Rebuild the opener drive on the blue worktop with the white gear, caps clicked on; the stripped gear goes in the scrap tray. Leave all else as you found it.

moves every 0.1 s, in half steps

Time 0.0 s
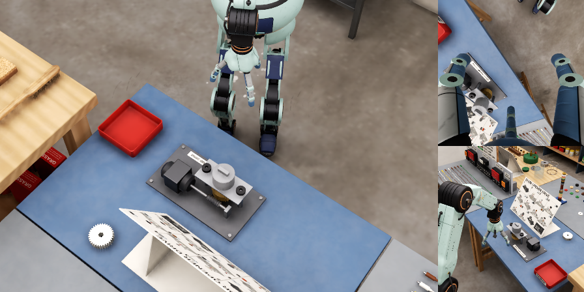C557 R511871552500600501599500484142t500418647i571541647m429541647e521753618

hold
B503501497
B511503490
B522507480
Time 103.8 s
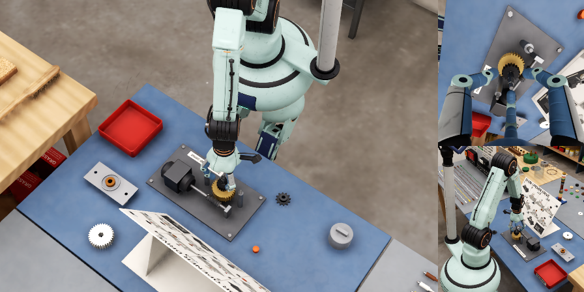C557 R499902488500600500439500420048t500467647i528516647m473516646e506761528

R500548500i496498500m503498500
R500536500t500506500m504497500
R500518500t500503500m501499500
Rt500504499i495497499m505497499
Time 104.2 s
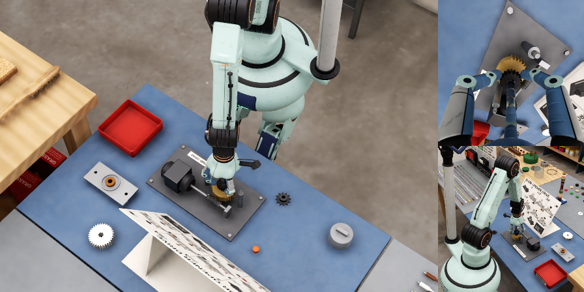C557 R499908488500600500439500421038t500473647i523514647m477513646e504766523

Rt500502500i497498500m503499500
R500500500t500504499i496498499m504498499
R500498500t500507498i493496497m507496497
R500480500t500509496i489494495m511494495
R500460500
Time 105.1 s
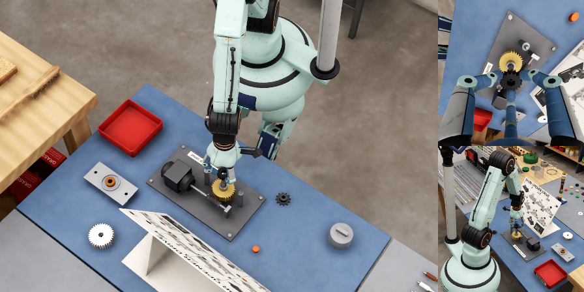C557 R500892488500600499439499420034t500475646i521513646m478513646e507757533

R544462489
R575482483
R596494478
R603498478
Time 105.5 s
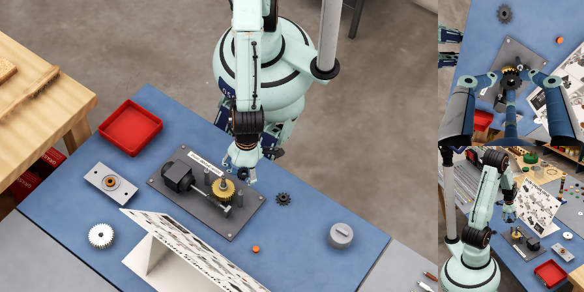C557 R516888484499600500439499420034t500475646i521513646m478513646e513755535

R604500478501500498500
R604500478
R604500478
R607502477
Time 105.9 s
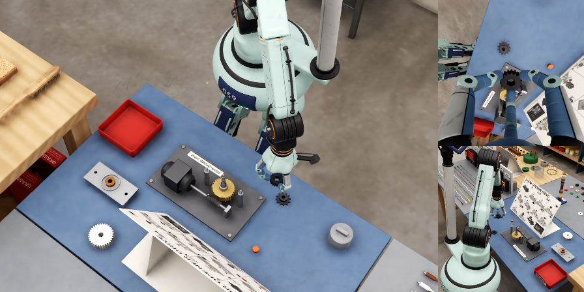C557 R539888479499600500439499420034t500475646i521513646m478513646e523757531

R603504478
R600512479
R589532481
R575556483
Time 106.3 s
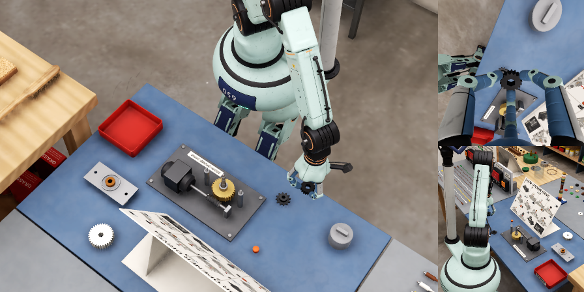C557 R559893475499600500439499420034t500475646i521513646m478513646e535762525

R546576488
R525590494
R509594499
R500590500
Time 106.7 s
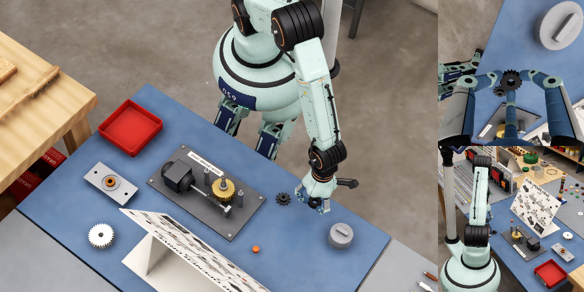C557 R564912474499600500439500420034t500475646i521513646m478513646e542774515

R498572499
R499554502
R499538502
R500526500
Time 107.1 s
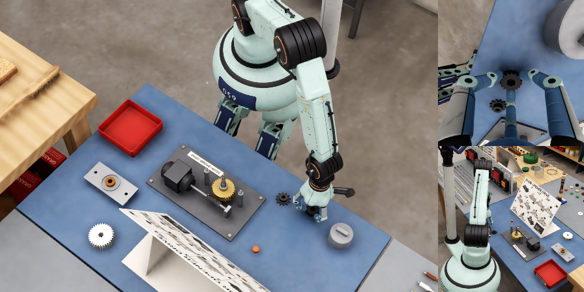C557 R564923474500600500439500420034t500475646i521513646m478513646e544783509

R499512497
hold
R499500502
hold
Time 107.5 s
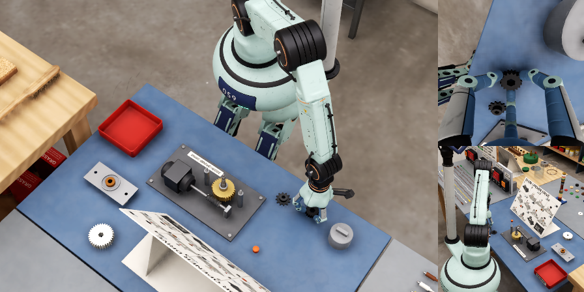C557 R564924474500600500439500420034t500475646i521513646m478513646e544784508

Rt500506498i493496497m507496497
Rt500502499i498499499m503498499
Rt500499500i501501500m499501500
Rt500497500i503502500m497502500
Rt500495500i504502500m496503500
Rt500493500i505503500m494503500
Rt500495500m496502500
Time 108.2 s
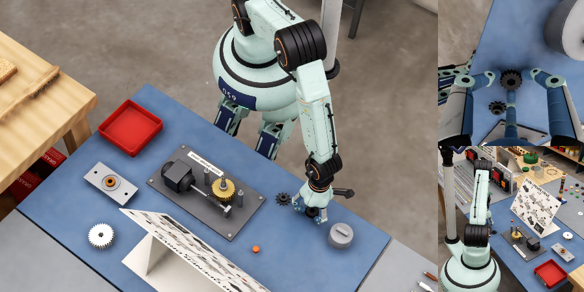C557 R564924474500600500439500420042t500471646i525515646m475515646e544784508

hold
hold
R500498500
R500494500
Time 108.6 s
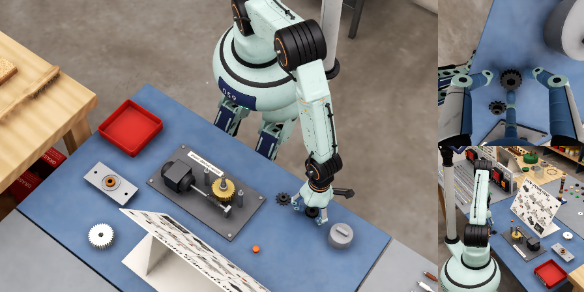C557 R564924474500600500439500420049t500467646i528516646m472516646e544784508

R500484500
R500468500
R500440500
R498416499
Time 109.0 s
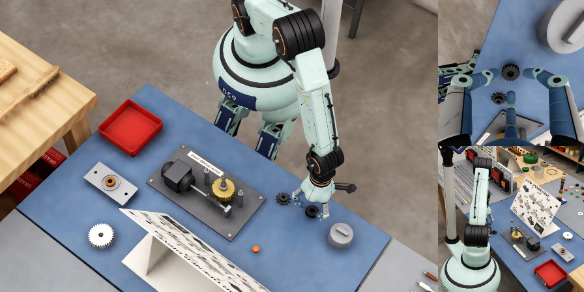C557 R564914474500600499439499420049t500467646i528516646m472516646e543779512

R491400503
R477398505t500505500i497498500m504498500
R450410511
R425432515i497498500
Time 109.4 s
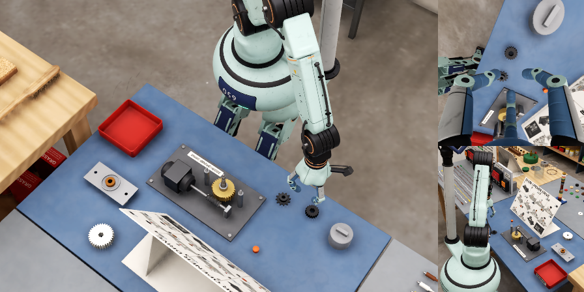C557 R557894475500600499439499420043t500472646i526515646m475515646e536764523

R405458519t500501500i499499500m501500500
R396480522t500503499i496497499m504498499
R390494524t500501500i498499500m502499500
R389500524t500503499i497498499m503498499
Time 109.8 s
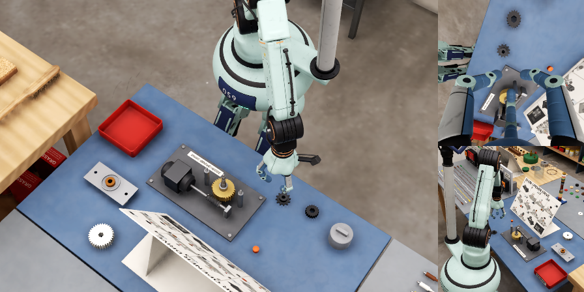C557 R537890480501600499439500420037t500474646i523513646m477514646e524757530

R389500524t500499501i501501501m499500501
R389500522t500502499i497498499m503498499
R390502524t500499501i501501501m499501501
R396504522t500503499i496498499m503498499
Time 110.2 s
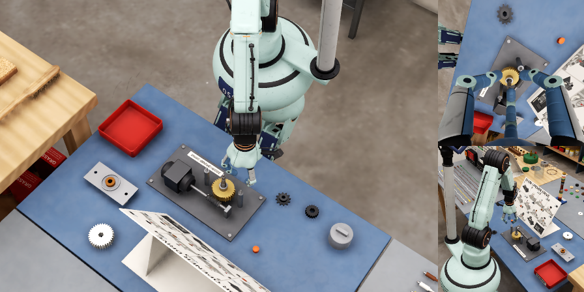C557 R510890486501600500439500420035t500474646i522513646m478513646e513755534

R414518517t500499501i501501501m499501501
R437536512
R466556507
R491566501
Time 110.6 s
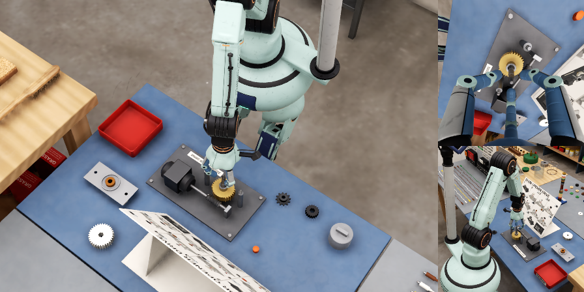C557 R499899488501600500439501421036t500474647i523513647m478513647e506759531

R501566498
R500560500t500505500i496497500m504497500
R499548502
R500536500t500505500i496497500m504497500
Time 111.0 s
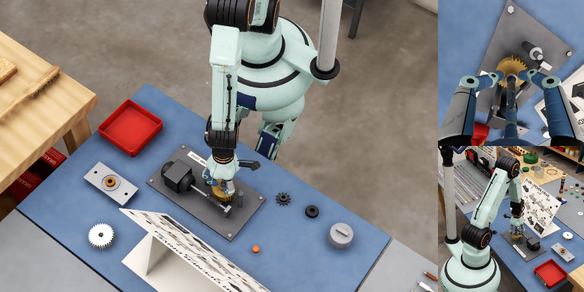C557 R499911488500600500439500420029t500478647i520511647m480511647e504767522

R500518500t500504500i495498500m504498500
R502506501t500504498i495498498m504498498
Rt500502500i497499500m502499500
R500500500t500503499i496497498m504498498
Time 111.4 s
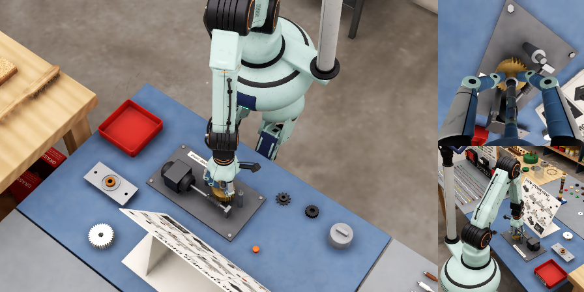C557 R500912488500600500439500420024t500480646i517510646m483510646e503769520

R500496500t500506498i493495497m508495497
R500480500t500509496i489493494m511493494
R500460500i490494495m510494495
R500442500
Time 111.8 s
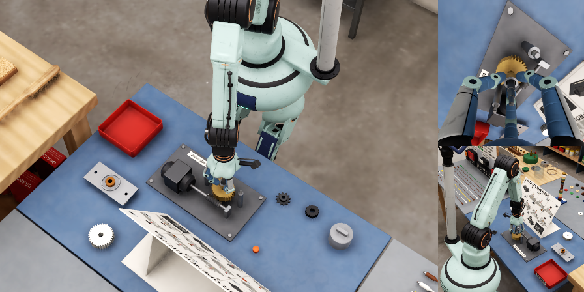C557 R499906488500600500439500420021t500481646i516509646m484509646e504766523

R500434500
R500432500
R503434497
R517446482
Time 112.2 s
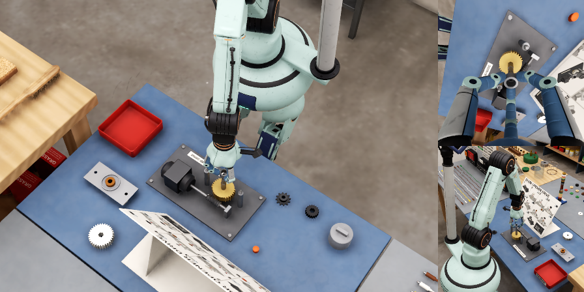C557 R500892488500600500439500420021t500481646i516509646m484509646e507757533

R535460465
R558478446
R574492432
R580502426
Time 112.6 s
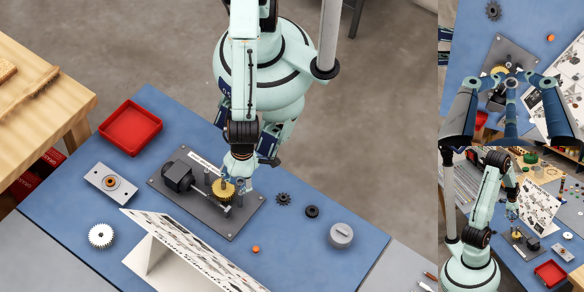C557 R513888475500600500439500420021t500482646i516509646m484509646e512757531

R579508428
R574528432
R562550443
R541574461
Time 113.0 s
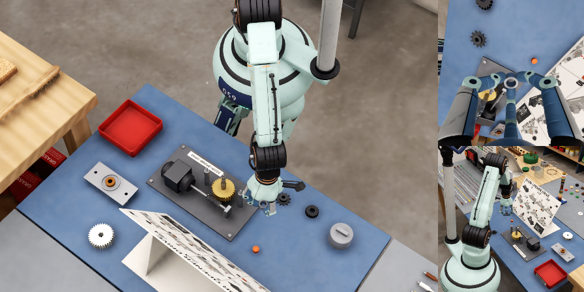C557 R526894463499600501439500421021t500482646i516509646m484509646e520766520

R522590478
R509596492
R503596499
R500580500
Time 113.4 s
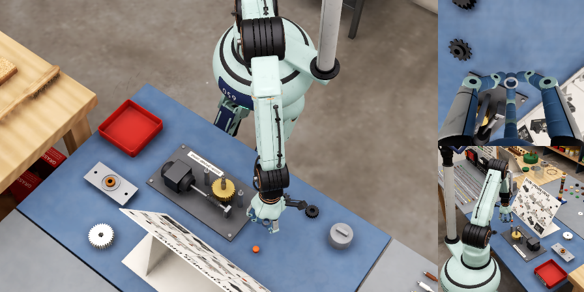C557 R530916460500600501439500421021t500482646i516509646m484509646e522780508

R497558501
R497540501
R499526502
R500514500
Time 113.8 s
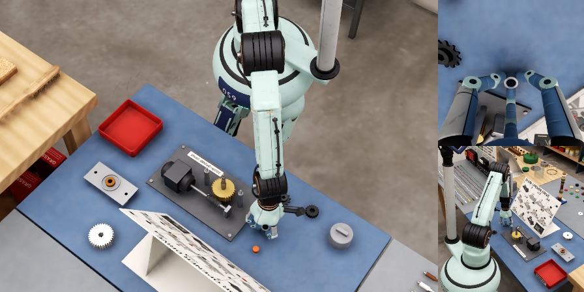C557 R529924460500600500439500420021t500482646i516509646m484509646e522786504

hold
R500500500
hold
Rt500506498i492496497m507496497
Rt500502499i497499499m502499499
Rt500499500i501501500m499501500
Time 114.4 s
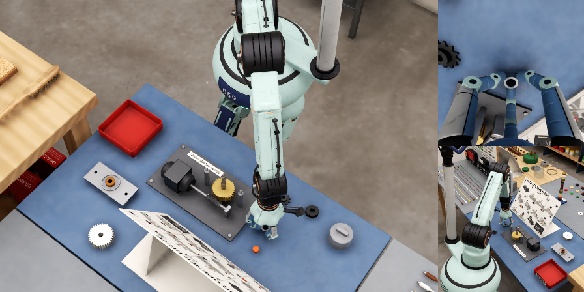C557 R529924460500600500439500420022t500481646i517510646m483510646e522787504

Rt500497500i503501500m497502500
Rt500495500i505502500m496502500
Rt500493500i506503500m495503500
Rt500495500i504503500
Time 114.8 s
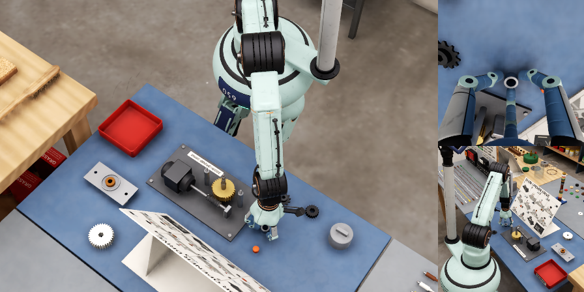C557 R529924460500600500439500420033t500475646i522512646m479512646e522787504

hold
hold
R500498500
R500494500
R500482500
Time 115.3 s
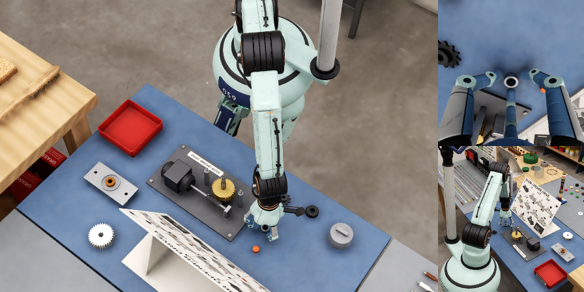C557 R529923460500600500439500420037t500474646i523513646m477513646e522786504

R500464500
R500440500
R499418502
R494404506
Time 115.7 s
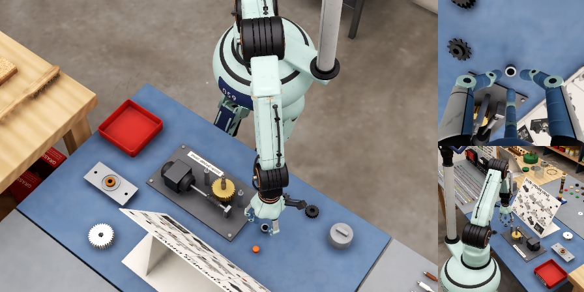C557 R529914460500600500439500420037t500474646i523513646m477513646e522778510

R485402514t500493500i506503500m494503500
R469414530t500481500i516509500m484509500
R451430545t500479500i518510500m482510500
R437456557t500485500m486508500
